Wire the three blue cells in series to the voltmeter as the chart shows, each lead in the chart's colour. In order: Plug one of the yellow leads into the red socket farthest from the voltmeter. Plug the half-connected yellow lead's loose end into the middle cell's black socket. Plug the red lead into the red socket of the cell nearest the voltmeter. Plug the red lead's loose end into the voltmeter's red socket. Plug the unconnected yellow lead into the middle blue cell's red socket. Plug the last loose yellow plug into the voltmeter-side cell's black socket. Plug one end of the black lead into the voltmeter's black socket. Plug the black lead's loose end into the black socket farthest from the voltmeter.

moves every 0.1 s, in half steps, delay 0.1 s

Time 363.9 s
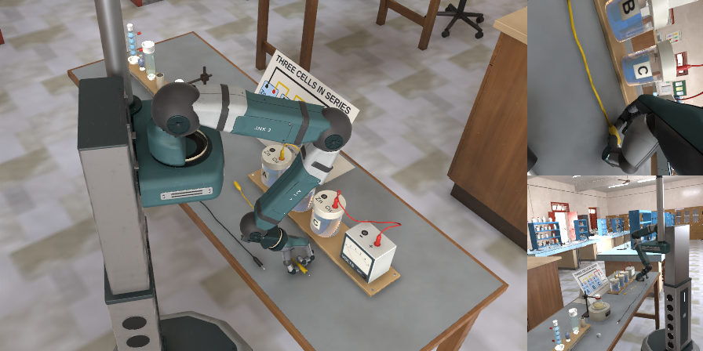C543 R543824496532587462577500564003t517533606i518559607m506543574e546697499

Rt500500499i500499499
Rt501505497i501494497m500500498
Rt502510494i502490494m500500497
Rt502512494i502489494m500500497
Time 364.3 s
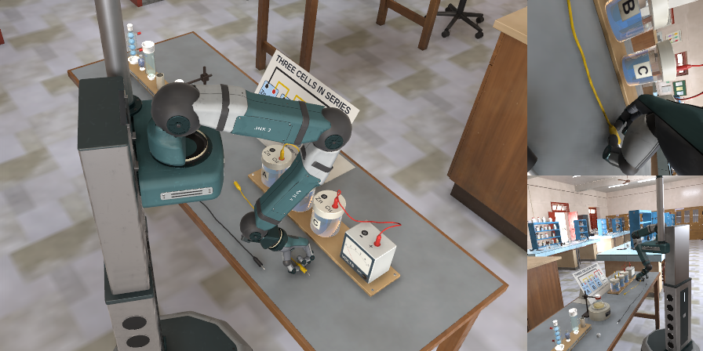C543 R543824496532587462577500564001t517534606i519557607m506543573e546697499

Ri502488494m500500497
Rt501512494m500500497
Rm500500497
R500500498m500500497
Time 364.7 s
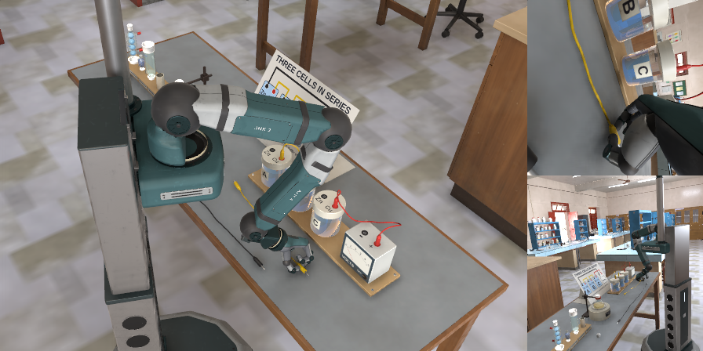C543 R543824496532587462577500564001t518535606i519557607m506544569e546697499

hold
Rm500500497
R500496500t501511494i502489494m500500497
R500490500t501507496i501492496
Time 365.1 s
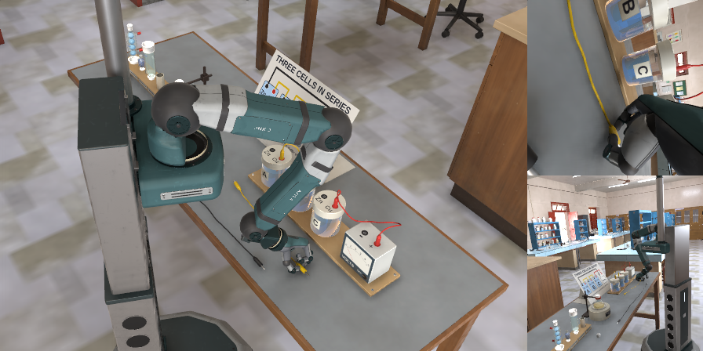C543 R543824496532587462577500564001t518535606i519557607m506544566e546697499

R500480500t501505497i501494497m500501498
R500470500
R500462500i501495497m500501499
R500460500
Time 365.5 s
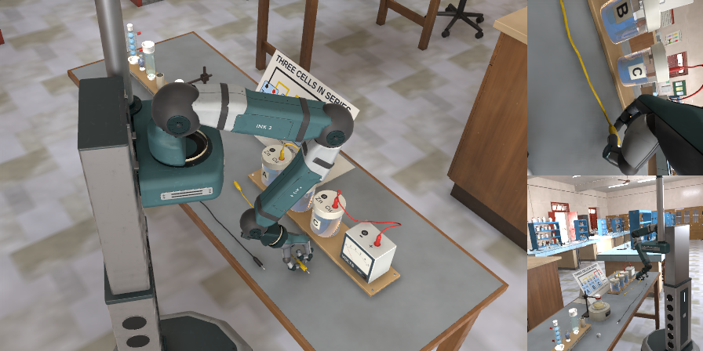C543 R543819496532587462577500564001t518534606i519557608m507545563e547693499

R500474498
hold
hold
hold
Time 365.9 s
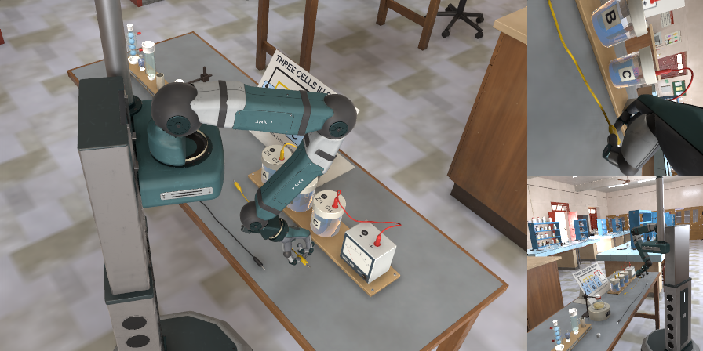C543 R543814496532587462577500564002t518534606i519557607m506545563e548688499

hold
R500500500
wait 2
R504482502506506500500
R510460505516514497500
R517436511526522494500
R521418514534530494500
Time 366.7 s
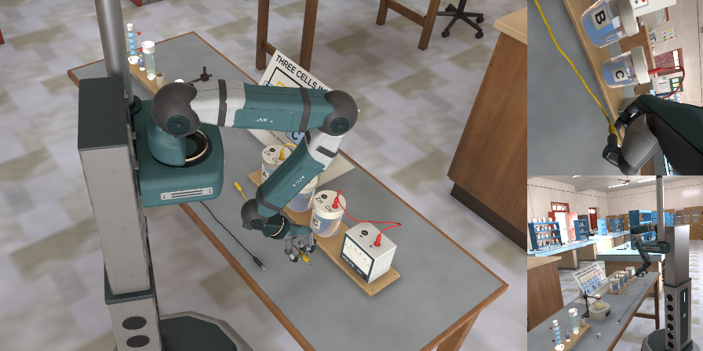C543 R544810496531588465580496560002t518534606i519557607m506545563e548684499

R523414518540532493500t500506497i501494497
R522416522544532493500t500507496i501493496
R518422529546532493500t501509495i502492495
R516430533548530492500t501510495i502490494
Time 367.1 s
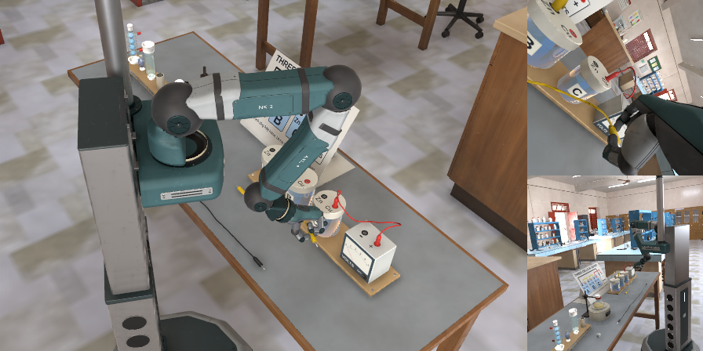C543 R548792501529594485591478536002t518534606i519557607m506545563e547668500

R513444539550526492500t501511494i502489493
R509458545552522492500t501513494i502488493
R506476556552518492500t501513493
R503490562554514494500
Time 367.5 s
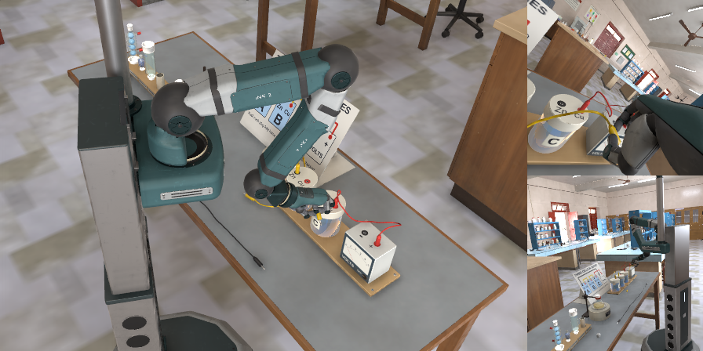C543 R551779511533593514594466507001t518534606i519557607m506545563e545660504

R499504566556512496500
R495514571556508498500
R495514571556506500500
R495512569556504504500
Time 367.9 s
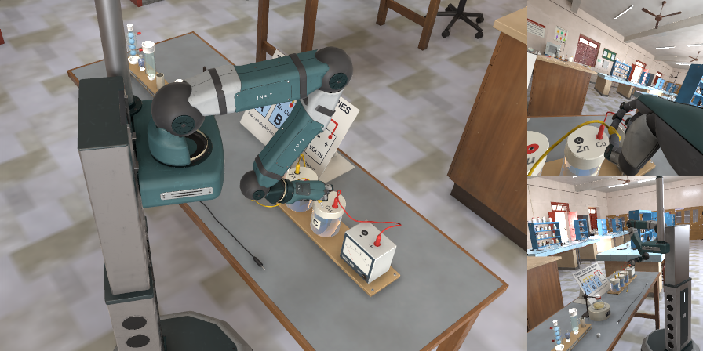C543 R551779526538580547593466483000t516536605i523556608m506545563e544669515

R493508569557504506500t504512495i499487492
R493506567555502510500t504510496i498488493
R495500563553502512500t504509496i500489493
R494496561553500514500t503506498i501493496
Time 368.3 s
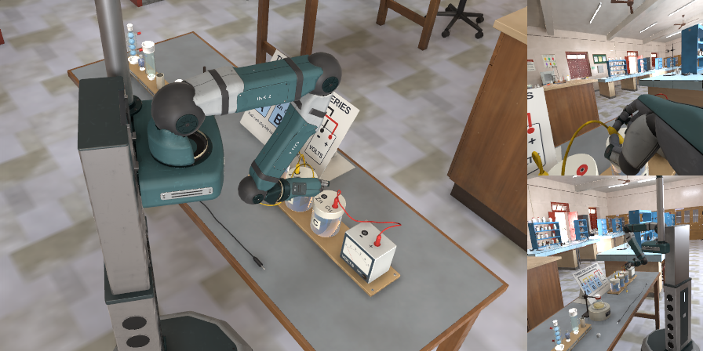C543 R550780542536556575593482469000t516535606i519556608m506545563e540679527

R494500553547500515500
R495506542537500513500
R496516526523500510500
R497526510510500505500
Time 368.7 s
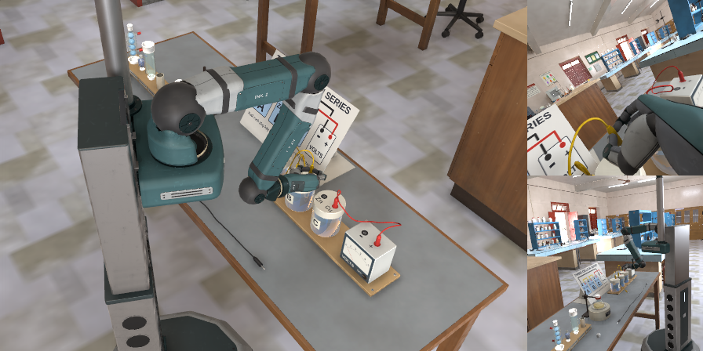C543 R548779553532533589594501466001t518535607i519556608m506545563e535684535

R500518502
R500506500
hold
hold
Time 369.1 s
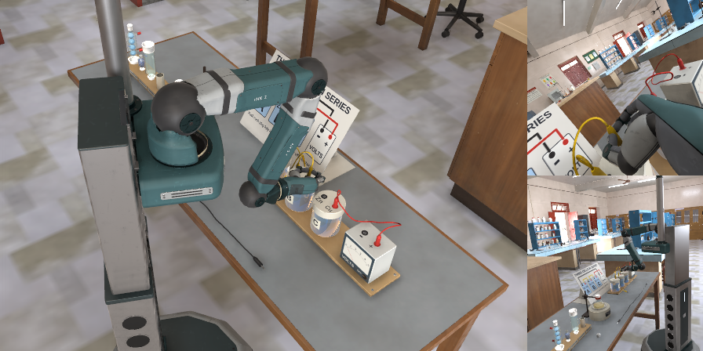C543 R548782556530527591594507467001t518535607i519556608m506545563e534688536

hold
hold
hold
R500502500499498492500
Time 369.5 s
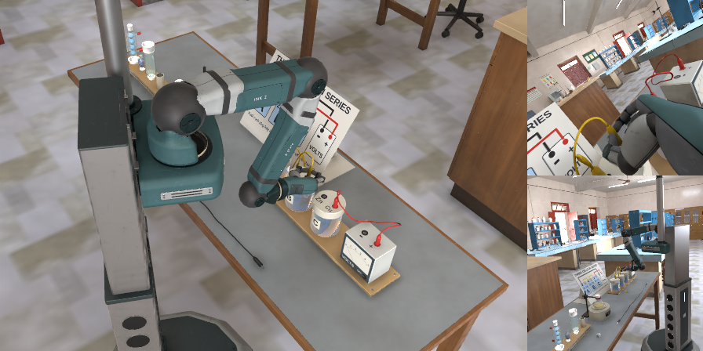C543 R548782556530527591594507467001t518535607i519556608m506545563e534688536

R498504502499498486500
R498504502499496484500
R498504504499498484500
R498508502499498488500
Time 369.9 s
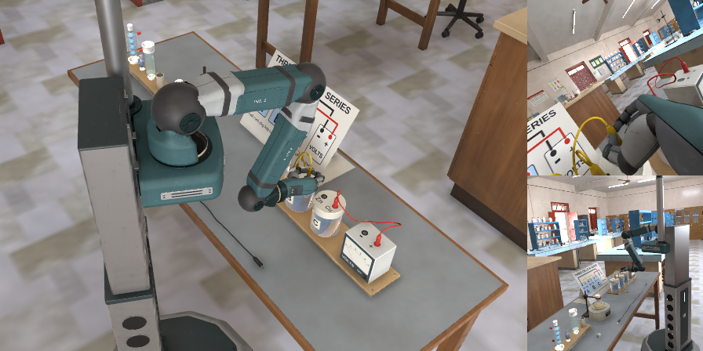C543 R548783556531525592595499468001t518535607i519556608m506545563e534692536

R498510500499498492500
R498512500
R500512500
R500508500500500500500
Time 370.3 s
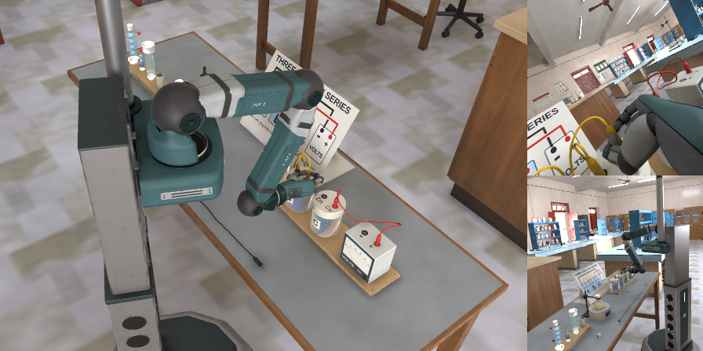C543 R547785556532523592595493469001t518535607i519556608m506545563e533697536

hold
Rt500507497
Rt500509496i502492495
Rt500511494i502490493
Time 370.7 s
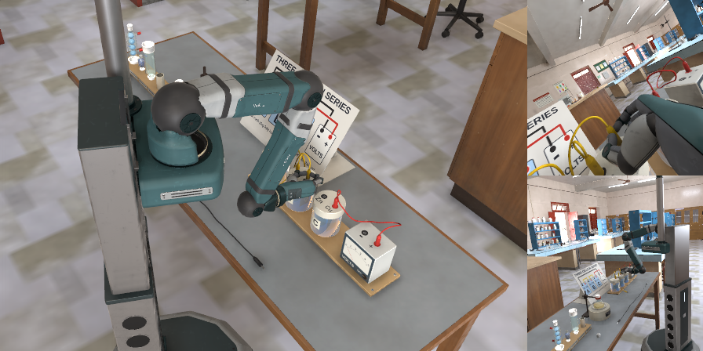C543 R547786556532523592595493469001t519535607i519556608m506545563e533697536

Rt500512494i502489493
Rt500511495i502490494
Rt500510495
Rt500511494
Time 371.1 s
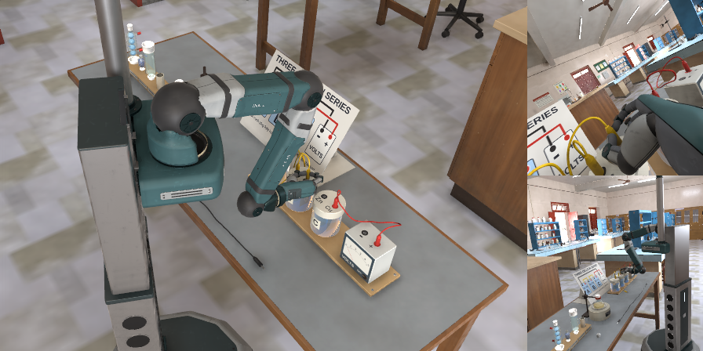C543 R547786556532523592595493469001t519534607i520555608m506545563e533697536

Rt501512493i503489493
Rt501514492i503488492
Rt501516491i503486491
R500502500t502521486i504482486
R500506500t502522486i504481486
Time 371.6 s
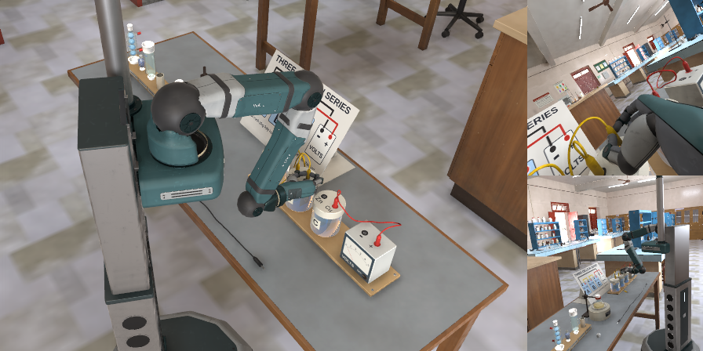C543 R547786557532523592595493469001t518534607i519556608m507545563e533697536

R500512500t502523485i504480485
R500518498
R500522500
R500528500
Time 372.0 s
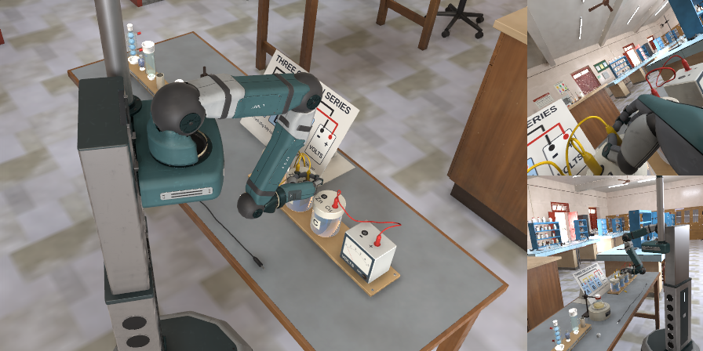C543 R547788556532523592595493469000t519535607i519556608m507545563e533699536

R500524500
hold
hold
hold
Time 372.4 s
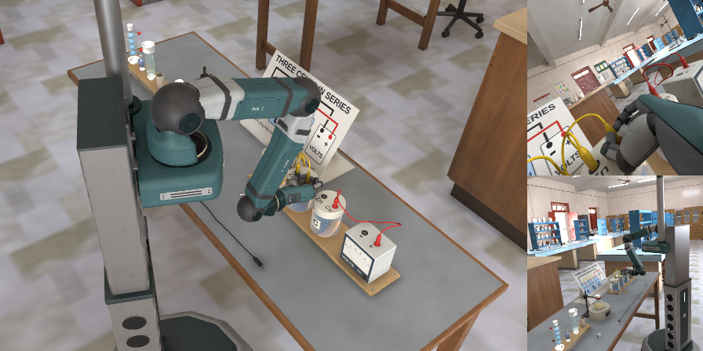C543 R547790556532523592595492469000t522535607i519556608m507545563e532702535

hold
hold
hold
hold
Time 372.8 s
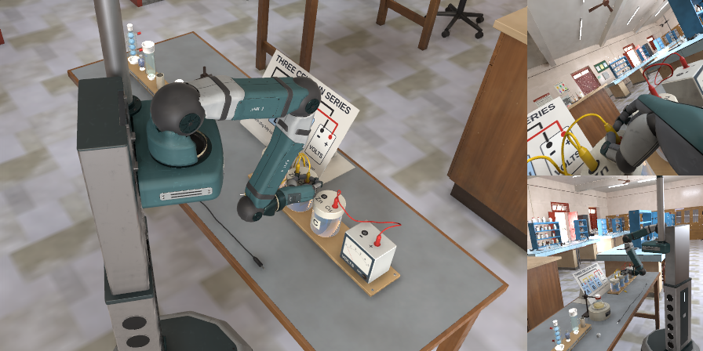C543 R547790556532523592595492469000t522535607i519556608m507545563e532702535

hold
R500508502t499516490i503485491
R500506502t499505498i500495498
R500502500t500499500i500501500
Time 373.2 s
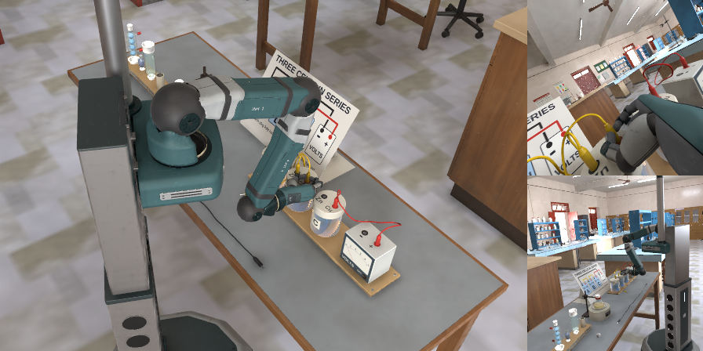C543 R547790556532523592595492469000t522535607i519556608m507545563e532701535

R500498500t500496500i500503500
R502490494500502500500t500494500i500506500m500500501
R501480486500504500500t497491500i499510500m500499505
R500464474498506502500t496495500i499507500m500498507
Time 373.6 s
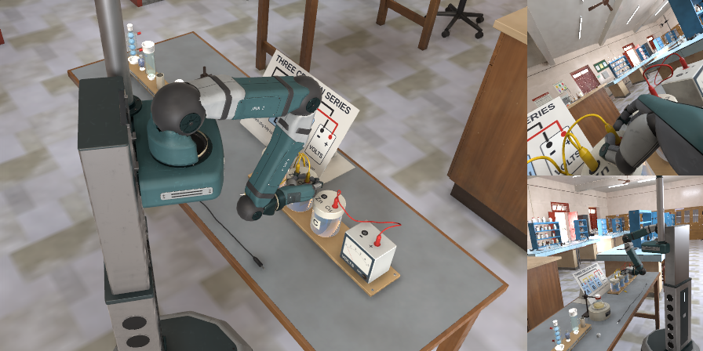C543 R547789556532524592595493469005t522532607i519559608m506545563e533700535

R498452470495506508500t496498500m500498507
R495454482486504525500t498501500m500500506
R490462501475498538500m500501504
R481472513462488533500m500501503
